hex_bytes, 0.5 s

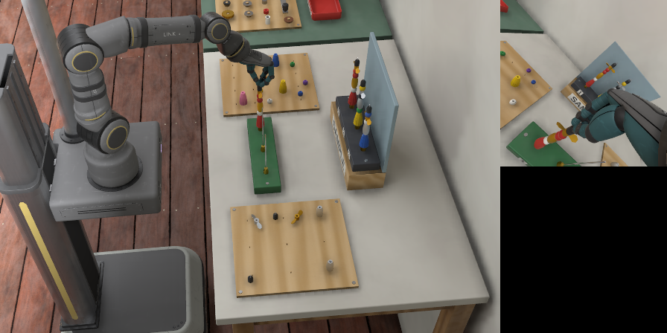R -4 1094 1284, 1 100 1, 100 -1 8, 0, tips 12 35 104, 20 41 105, 5 42 104. Base. Camera 1286, -2 74 67, 100 3 0

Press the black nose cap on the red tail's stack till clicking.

C049E69767FD7F57207518056DA8077F89177FD8088FF804800800800
